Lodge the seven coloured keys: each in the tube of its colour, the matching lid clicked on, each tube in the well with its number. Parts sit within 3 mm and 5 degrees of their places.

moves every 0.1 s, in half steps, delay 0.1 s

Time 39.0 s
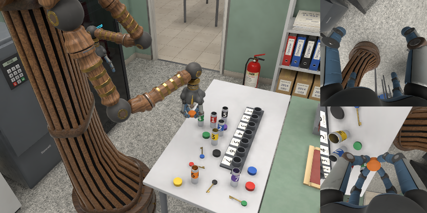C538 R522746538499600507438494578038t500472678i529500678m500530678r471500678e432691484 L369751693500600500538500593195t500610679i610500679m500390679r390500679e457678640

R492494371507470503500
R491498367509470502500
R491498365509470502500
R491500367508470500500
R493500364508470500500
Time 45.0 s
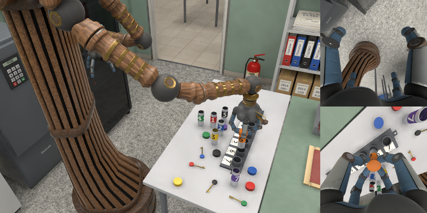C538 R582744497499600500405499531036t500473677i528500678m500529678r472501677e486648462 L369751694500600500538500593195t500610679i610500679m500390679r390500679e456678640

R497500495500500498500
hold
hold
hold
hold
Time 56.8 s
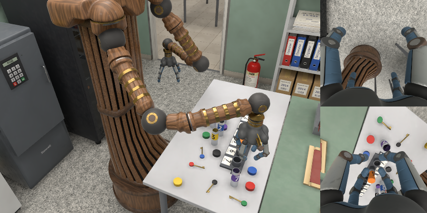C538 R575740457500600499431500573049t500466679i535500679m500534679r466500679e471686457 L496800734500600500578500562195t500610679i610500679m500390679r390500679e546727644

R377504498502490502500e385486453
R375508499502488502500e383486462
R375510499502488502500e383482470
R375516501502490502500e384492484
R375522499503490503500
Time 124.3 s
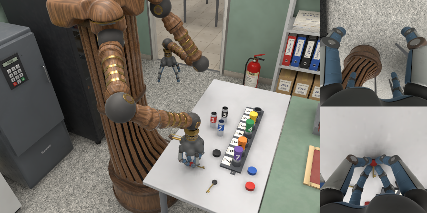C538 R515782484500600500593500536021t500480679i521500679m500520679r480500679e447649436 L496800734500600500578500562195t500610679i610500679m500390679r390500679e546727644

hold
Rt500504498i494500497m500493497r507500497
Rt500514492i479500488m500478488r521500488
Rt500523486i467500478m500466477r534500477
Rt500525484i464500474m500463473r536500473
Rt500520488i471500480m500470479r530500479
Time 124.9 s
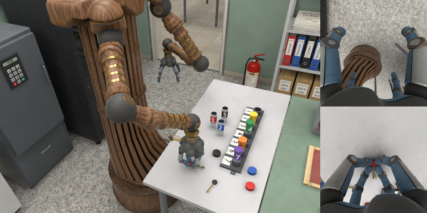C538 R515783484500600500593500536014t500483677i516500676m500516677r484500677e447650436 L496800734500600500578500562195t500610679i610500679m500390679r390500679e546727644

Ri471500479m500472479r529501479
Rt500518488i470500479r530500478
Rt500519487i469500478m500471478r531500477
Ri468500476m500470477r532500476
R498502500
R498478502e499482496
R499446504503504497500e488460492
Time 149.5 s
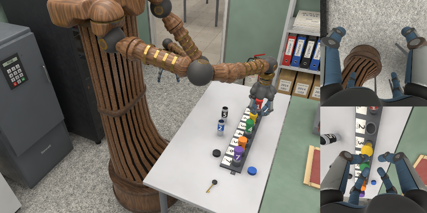C538 R612744533500600500544500410046t500466678i533500678m500532679r468500678e523650489 L496800734500600500578500562195t500610679i610500679m500390679r390500679e546727644

R455504377500512500500e447500428
R455508377500512502500e447502436
R455512379498512502500e444510443
R458518380498510500500e446510448
R458526380500506500500e449512454
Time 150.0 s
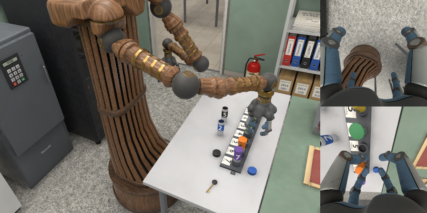C538 R601747500500600500533500406049t500465679i535500679m500534679r466500679e506650468 L496800734500600500578500562195t500610679i610500679m500390679r390500679e546727644

R458536382e451522462
R460550390e459528472
R466566409
R473578432
R486572462
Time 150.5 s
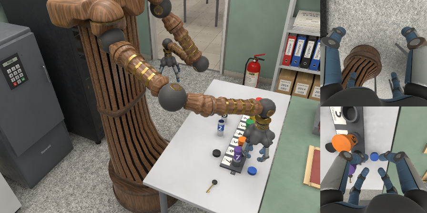C538 R591761471500600501531501405049t500465679i535500679m500534679r466500679e493656457 L496800734500600500578500562195t500610679i610500679m500390679r390500679e546727644

R493556485
R497528497e511512512
R498506500e508500507
hold
hold
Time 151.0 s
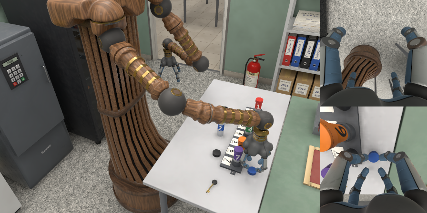C538 R590771467500600500531500405049t500465679i535500679m500534679r466500679e492663459 L496800734500600500578500562195t500610679i610500679m500390679r390500679e546727644

R498520502498502500500
R498542502
R499550504500500498500
R498542500
R496530501
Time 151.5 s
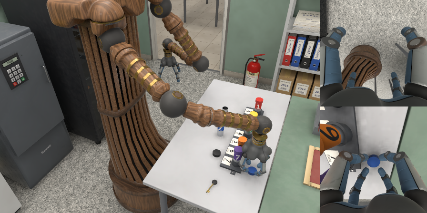C538 R590780468500600500531500405049t500465679i535500679m500534679r466500679e493667462 L496800734500600500578500562195t500610679i610500679m500390679r390500679e546727644

R498518500e511508512
R498508500
hold
Rm501501500r499501500
hold
Rt500503500i497500500m501497500r502501500
Rt500508500i495500500m500495500r508500500
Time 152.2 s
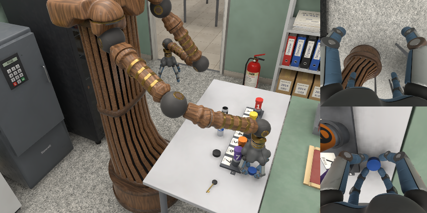C538 R590783468500600499531499405049t500465679i534500679m500534679r466500679e494670463 L496800734500600500578500562195t500610679i610500679m500390679r390500679e546727644

Rt500505500i495500500r509500500
Rt500505500i494500500m500495500r505500500
Rt500501499i498500499m500498499r501500499
Rt500506497i491500496m500492496r507500496
Rt500510495i485500493m500485493r515500493
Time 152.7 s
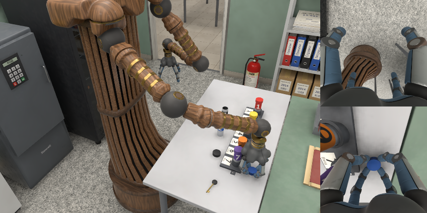C538 R590783467500600499531499405041t500470679i530500679m500531679r470500679e494669463 L496800734500600500578500562195t500610679i610500679m500390679r390500679e546727644

Rt500513494i482500491m500482491r518500491
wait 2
Rt500511495
Ri484499492
R498496500
R498472500
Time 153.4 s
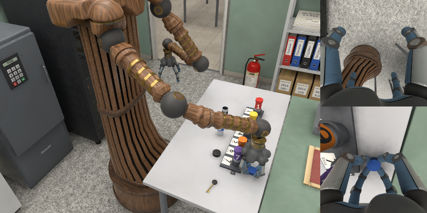C538 R590783468500600500531500405038t500472678i529500678m500529678r471500678e494670463 L496800734500600500578500562195t500610679i610500679m500390679r390500679e546727644

R498440500
R498404500e494450475
R495386505e492434471
R489380525498500502500e494430475
R480388549495500505500e500434484
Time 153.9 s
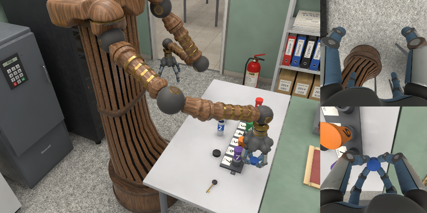C538 R589762469501600499531499405038t500472678i529500678m500529678r471500678e491659457 L496800734500600500578500562195t500610679i610500679m500390679r390500679e546727644

R470408580493500506500e507442492
R463430602491500506500e513452501
R456452616490500508500e528466514
R455468622490500508500e536476523
R455480624492500508500e546484533
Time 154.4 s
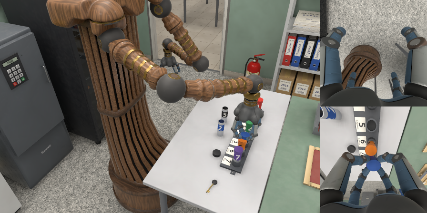C538 R580742493496599490531491405038t500472678i529500678m500529678r471500678e492644454 L496800734500600500578500562195t500610679i610500679m500390679r390500679e546727644

R454488625492500508500e552488540
R452494627489500506500
R452502625489500506500
R455516614493500506500e558518559
R462530596495500505500e551520556
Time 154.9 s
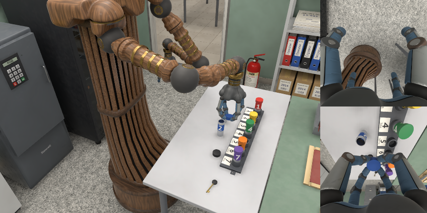C538 R568741527492598480532483407038t500472678i529500678m500529678r471500678e505641465 L496800734500600500578500562195t500610679i610500679m500390679r390500679e546727644

R473540565
R485542534500500502500
R492526510
hold
hold
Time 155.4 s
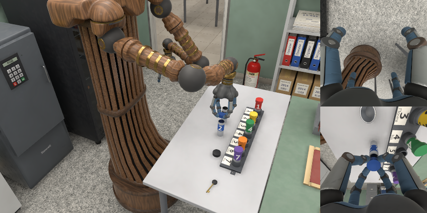C538 R563749539489597478532482407038t500472678i529500678m500529678r471500678e513647474 L496800734500600500578500562195t500610679i610500679m500390679r390500679e546727644

R498498500500500500500
R498502500t500515493i480499490m501480490r521501490
R498516502t500523487i468499481m501468482r532501481
R500530502t500526484i464499477m501464477r537501476
R500530502i463499477m500463477
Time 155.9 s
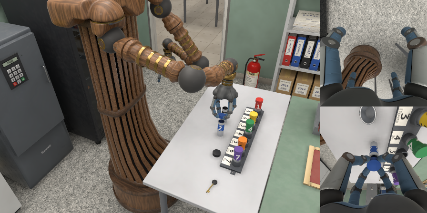C538 R564752539489597478532482407037t500472678i529500678m500529678r472500678e513648475 L496800734500600500578500562195t500610679i610500679m500390679r390500679e546727644

R498524500
R496514501
R498506498
R497502495
R494500493502500500500e497498497
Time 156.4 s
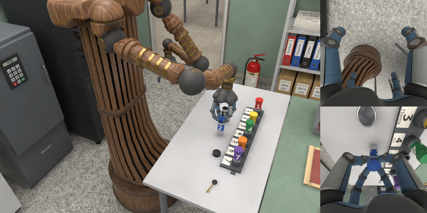C538 R564757539489597478532482407036t500473677i528500678m500529678r472500677e513652476 L496800734500600500578500562195t500610679i610500679m500390679r390500679e546727644

R494498493505500497500e489496486
R494498493511502494500e478504476
R494500493518502490500e463510461
R494502493522500489500
R494502493524498489500
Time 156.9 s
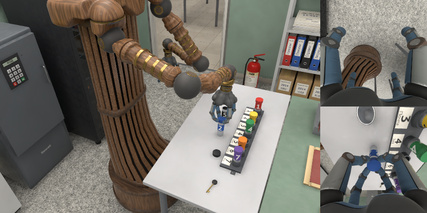C538 R563757538494599488530490405036t500473677i528500678m500529678r472500677e508653470 L496800734500600500578500562195t500610679i610500679m500390679r390500679e546727644

R495504495520500489500
R497512497513500493500
R498520500
R498530502
R498532500e504518509
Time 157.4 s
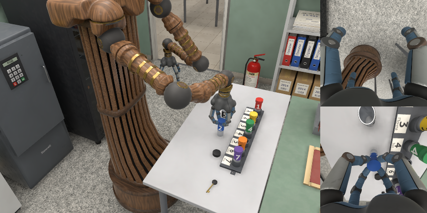C538 R563761538500600500531500405036t500473677i528500678m500529678r472500677e498658462 L496800734500600500578500562195t500610679i610500679m500390679r390500679e546727644

R496530499e506512509
hold
R498528498
hold
hold
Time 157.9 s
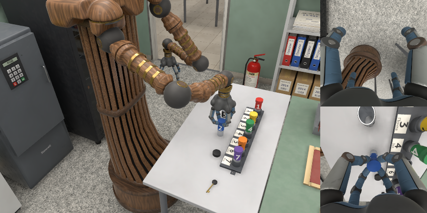C538 R563761538501600500531500405036t500473677i528500677m500529677r472500677e499658463 L496800734500600500578500562195t500610679i610500679m500390679r390500679e546727644

R496514499
R496498499
R498482500
R498462502
R500434502i463500476m500463476r536500477e505462495
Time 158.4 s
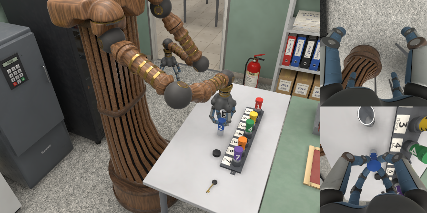C538 R563759538500600500531500405036t500473677i528500678m500529678r472500677e498658462 L496800734500600500578500562195t500610679i610500679m500390679r390500679e546727644

R505414505e512446497
R523400511
R543398519
R565410527e547454537
R581428534
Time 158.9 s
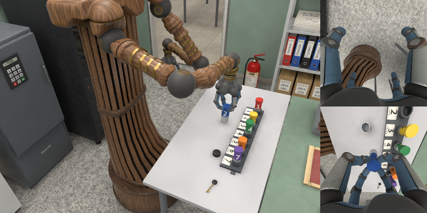C538 R571735541500600500531500405036t500473677i528501678m500529678r472500677e502645463 L496800734500600500578500562195t500610679i610500679m500390679r390500679e546727644

R593448541
R600466544e566490576
R604484545e568494587
R604498545
R600520544
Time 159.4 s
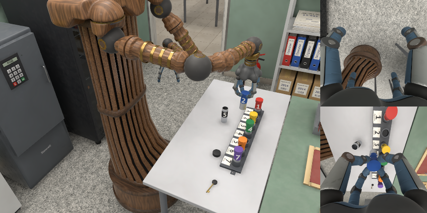C538 R598725553499600500531501405036t500473677i528501678m500529678r472500677e519639481 L496800734500600500578500562195t500610679i610500679m500390679r390500679e546728644

R592542539
R570564528e537536586
R543576517
R520570508
R504554499
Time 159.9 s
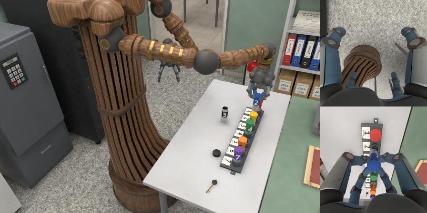C538 R618739562498600500531501405036t500473677i528501678m500529678r472500677e531648505 L496800734500600500578500562195t500610679i610500679m500390679r390500679e546727644

R499530496
hold
Rt500525486i463498476
hold
R496500499
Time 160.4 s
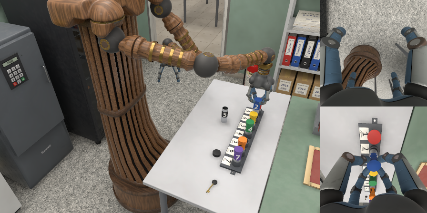C538 R619745562500600500531500405036t500473677i528500678m500529678r472500677e531652508 L496800734500600500578500562195t500610679i610500679m500390679r390500679e546727644

R496508499500500498500
R494516501499500496500
R494518501499500496500
R496516499
R498518498e503506512
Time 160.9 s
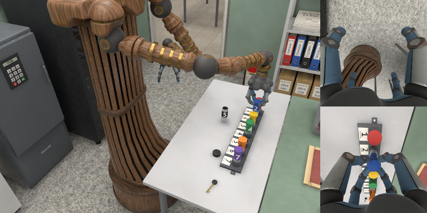C538 R618749562502600499531499405036t500473677i528500678m500528678r472500677e531654507 L496800734500600500578500562195t500610679i610500679m500390679r390500679e546727644

R496522501
R496526501
R496528499
R498522498
R498516498
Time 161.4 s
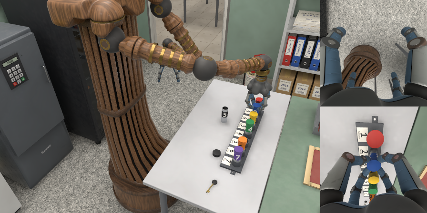C538 R618756562502600499531499405036t500473677i528500678m500528677r472500677e531657509 L496800734500600500578500562195t500610679i610500679m500390679r390500679e546727644

hold
R496500499
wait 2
Rt500520490i471499484m501471484r528501484
Rt500507497i490500496m500490496r510500496
Rt500499500i501500500m500501500r499500500
Rt500499500
Rt500498499i501500499m500501499r499500499
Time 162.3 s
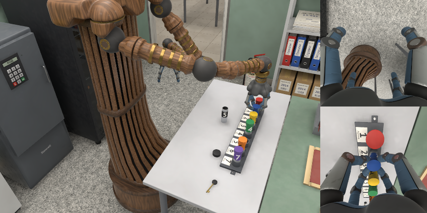C538 R618757562502600499531499405040t500471678i530500679m500530678r471500678e530659509 L496800734500600500578500562195t500610679i610500679m500390679r390500679e546727644

Rt500498499i501500499m500501499r499500499
Rt500494500i506500500m500505500r494500500
Rt500491501i511500501m500510501r489500501
Rt500492501
Ri505500501m500505501
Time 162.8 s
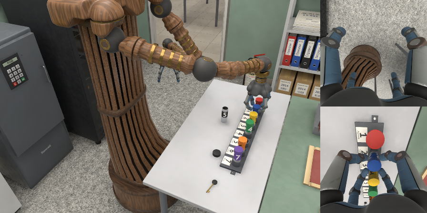C538 R618758562502600499531499405055t500463678i538500678m500537678r463500678e530659509 L496800734500600500578500562195t500610679i610500679m500390679r390500679e546727644

Rr498500501
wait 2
R498470500t500505500i494500500m500495500r504500500
R495440495t500510500i488500500m500489500r510500500e503470487
R474432467500502500500t500511501i487500500m500488500r512500500e489460449
R451444435t500511500i487500499m500488500r512500500e469466415
